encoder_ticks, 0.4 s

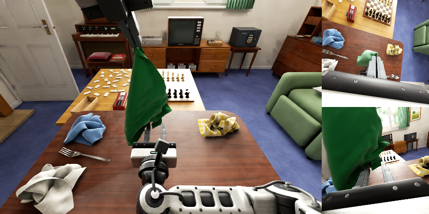R joints 40 13 -86 112 -49 -93 81, 450 17 958, 100 0 0, 0 -100 0, 32. L joints 130 30 -93 99 102 -82 72, 462 55 1210, 49 -17 -85, -4 -98 17, 2. Torso joints 397. Base. Head 0 37. Camera 127 0 1285, 80 0 -60, 0 -100 0
2508,2197,1071,3317,1494,994,2969,32,3524,2386,992,3172,3210,1120,2864,2,397,0,0,2048,2048,2470

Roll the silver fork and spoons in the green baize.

2531,2196,1080,3293,1521,1013,2980,32,3525,2385,993,3170,3211,1118,2862,4,396,0,0,2048,2048,2471
